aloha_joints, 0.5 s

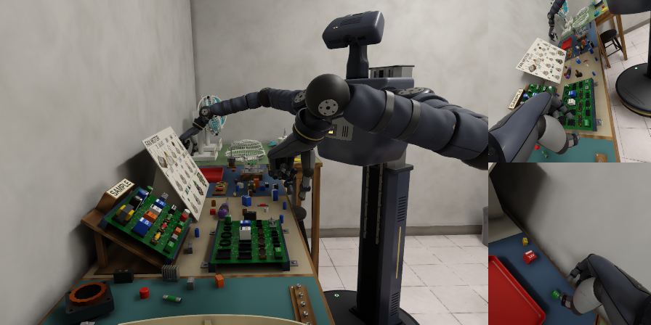R joints 44 99 -61 68 119 -42 -26, 410 -733 104, 0 1 -100, 97 -23 0, 12, tips 15 28 124, 15 68 126, 6 44 74, -10 40 66, -21 39 59. L joints 73 59 -57 90 113 -89 -58, 508 280 193, 0 0 -100, -1 100 0, 15, tips 14 -26 124, 15 -68 126, 6 -43 74, -10 -40 66, -21 -39 59. Torso joints 637. Base. Camera 906 815 401, -45 -87 -21, -88 47 -3
[1.276, 1.032, -0.994, 1.565, 1.978, -1.560, -1.012, 0.15, 0.014, -0.026, 0.124, 0.015, -0.068, 0.126, 0.006, -0.043, 0.074, -0.010, -0.040, 0.066, -0.021, -0.039, 0.059, 0.759, 1.720, -1.066, 1.181, 2.071, -0.738, -0.455, 0.13, 0.015, 0.028, 0.124, 0.015, 0.068, 0.126, 0.006, 0.044, 0.074, -0.010, 0.040, 0.066, -0.021, 0.039, 0.059, 0.637, 0.000, 0.000, 0.000]

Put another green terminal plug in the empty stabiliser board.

[1.276, 1.032, -0.994, 1.564, 1.978, -1.561, -1.012, 0.15, 0.014, -0.025, 0.124, 0.015, -0.066, 0.126, 0.006, -0.043, 0.074, -0.010, -0.041, 0.065, -0.021, -0.040, 0.059, 0.688, 1.627, -1.140, 1.082, 2.045, -0.572, -0.325, 0.13, 0.015, 0.028, 0.124, 0.015, 0.068, 0.126, 0.006, 0.043, 0.074, -0.010, 0.040, 0.066, -0.021, 0.039, 0.059, 0.637, 0.000, 0.000, 0.000]
